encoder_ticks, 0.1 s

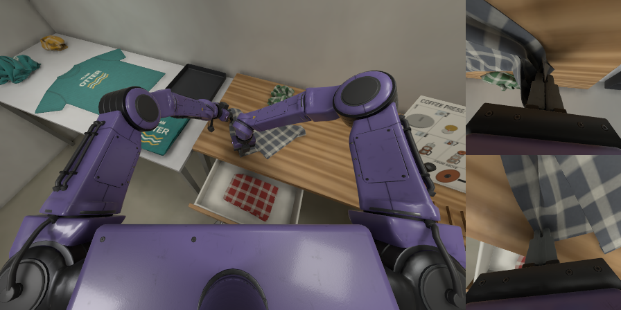R joints 105 8 42 90 97 54 39, 479 -44 864, 1 0 -100, 25 -97 0, 3. L joints 100 -3 19 62 -101 17 51, 693 5 902, 53 -55 -64, 72 69 0, 6. Torso joints 824. Base. Head 0 62. Camera 114 0 1522, 47 0 -88, 0 -100 0
3245,2133,2529,3070,3149,2658,2487,3,3190,2015,2268,2750,903,2247,2628,6,824,0,0,2048,2049,2754

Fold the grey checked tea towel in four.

3242,2133,2528,3068,3148,2658,2486,4,3189,2013,2265,2747,900,2248,2633,0,824,0,0,2048,2049,2754
